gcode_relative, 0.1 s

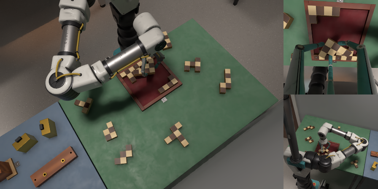R 354 -96 60, 1 -1 -100, -47 -88 0, 53, tips 0 -32 200, 32 17 200, -27 15 200. Base. Camera 796 -373 961, -35 17 -92, 57 82 -7

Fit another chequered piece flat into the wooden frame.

G91 G1 X4.5 Y-17.3 Z0.3 A0.3 B0.1 C-10.6 S38.0
